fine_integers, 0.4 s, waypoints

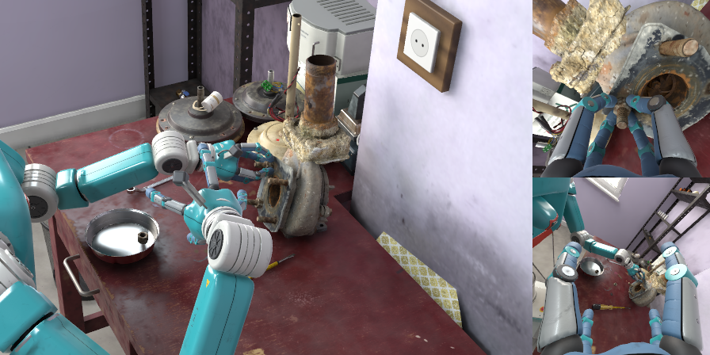R 371 -268 377, 16 94 -29, 96 -23 -19, 126, tips 0 -73 123, 72 0 123, 0 72 123, -72 0 123. L 686 56 118, 93 -22 -30, -23 -97 2, 17, tips 0 18 124, 17 0 124, 0 -12 123, -14 0 123. Camera -99 -1242 1227, 41 68 -60, 87 -49 5
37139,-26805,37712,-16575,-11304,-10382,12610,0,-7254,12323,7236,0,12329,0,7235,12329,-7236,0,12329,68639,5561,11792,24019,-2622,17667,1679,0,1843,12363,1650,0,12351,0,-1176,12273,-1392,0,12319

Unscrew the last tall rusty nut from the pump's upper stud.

37195,-26856,37683,-16569,-11303,-10389,12610,0,-7253,12323,7235,0,12329,0,7235,12329,-7235,0,12329,68688,5165,11928,24846,-12374,19791,3103,0,2653,12355,2451,0,12327,0,-2217,12235,-2325,0,12294
